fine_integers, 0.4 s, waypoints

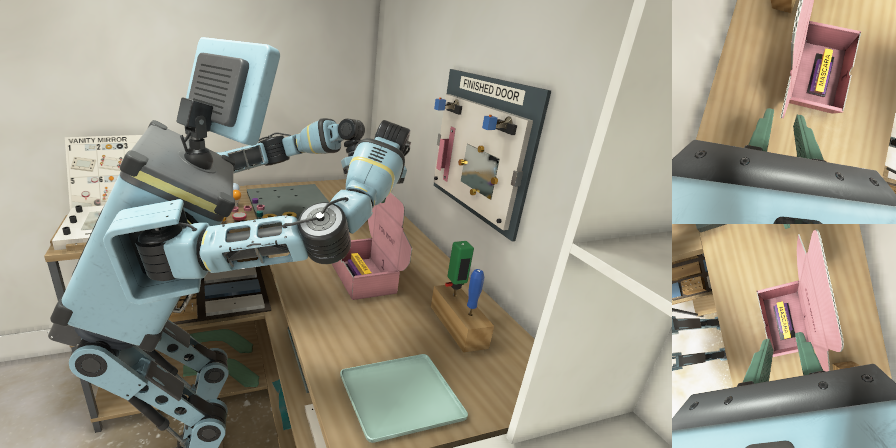R 582 -47 1111, 0 43 -90, 100 8 4, 33. L 630 187 1040, 19 -46 -87, -98 -14 -15, 29. Base. Camera 237 -1100 1549, 20 88 -43, 98 -20 4
58160,-4725,111056,-18955,-20725,-4663,3312,62957,18678,104035,21090,-19099,6854,2923,0,0,0

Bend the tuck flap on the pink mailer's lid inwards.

64256,-6046,112562,-18624,-20370,-5816,3312,62996,18691,103988,21093,-19098,6844,2923,-5,0,1
